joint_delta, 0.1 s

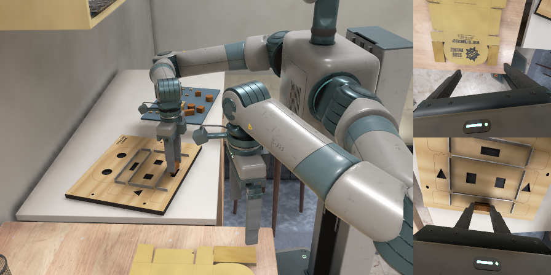R joints 76 30 -80 124 81 -99 -63, 470 -90 52, 0 0 -100, -43 -90 0, 47. L joints 108 78 -86 141 110 -100 65, 355 366 207, 0 0 -100, 0 -100 0, 128. Torso joints 700. Base. Camera 516 980 761, -12 -86 -50, -99 16 -3

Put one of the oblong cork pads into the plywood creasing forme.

R494500495498492503495490 B500500500
